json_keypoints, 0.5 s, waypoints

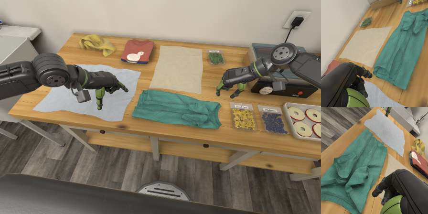R 522 -201 938, 0 0 -100, 8 100 0, 24, tips 15 19 124, 15 74 125, 6 43 74, -10 40 66, -21 39 60. L 416 233 975, 0 -1 -100, -78 63 -1, 72, tips 15 12 123, 15 -106 124, 6 -44 75, -10 -40 66, -22 -39 60. Base. Head 8 56. Camera 106 10 1427, 55 8 -83, 14 -99 0
{"right": {"points": [522.4, -200.9, 1058.4, 520.4, -223.1, 938.5, 524.0, -179.1, 938.4], "thumb": [14.9, 19.3, 124.3], "index": [15.3, 73.8, 125.5], "middle": [6.0, 43.3, 74.3], "ring": [-10.1, 40.3, 66.2], "little": [-21.4, 39.3, 59.7]}, "left": {"points": [415.8, 234.6, 1094.7, 380.3, 262.1, 974.3, 451.8, 204.4, 975.1], "thumb": [14.7, 12.3, 123.0], "index": [15.2, -105.6, 123.6], "middle": [6.0, -43.6, 74.6], "ring": [-10.2, -40.0, 66.2], "little": [-21.6, -38.7, 59.7]}, "base": [0.0, 0.0, 0.000], "head": [0.141, 0.977]}

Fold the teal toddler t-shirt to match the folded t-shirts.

{"right": {"points": [525.5, -209.6, 1058.2, 523.5, -232.2, 938.3, 527.1, -187.9, 938.2], "thumb": [15.5, 19.7, 124.3], "index": [15.2, 73.8, 125.5], "middle": [5.7, 43.3, 73.8], "ring": [-10.0, 40.3, 66.3], "little": [-21.1, 39.3, 59.8]}, "left": {"points": [415.9, 232.7, 1094.7, 382.2, 258.9, 974.4, 449.9, 203.8, 975.1], "thumb": [14.8, 7.3, 124.0], "index": [15.1, -97.6, 124.6], "middle": [6.0, -43.8, 74.2], "ring": [-10.4, -40.2, 66.7], "little": [-21.0, -38.6, 59.9]}, "head": [0.139, 0.976]}
